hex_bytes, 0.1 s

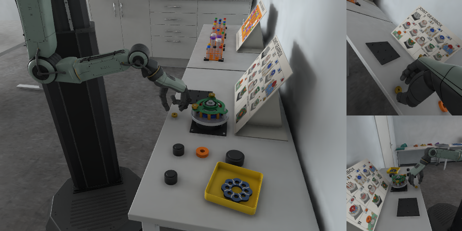R -5 553 923, 0 100 0, 99 0 14, 36, tips 19 29 149, 31 84 150, 8 84 149, -13 48 80. Base. Camera 603, -1 54 84, 100 2 0

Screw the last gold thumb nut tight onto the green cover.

7F97FB827800800800AF7800800800800800800800800800800800800800800800
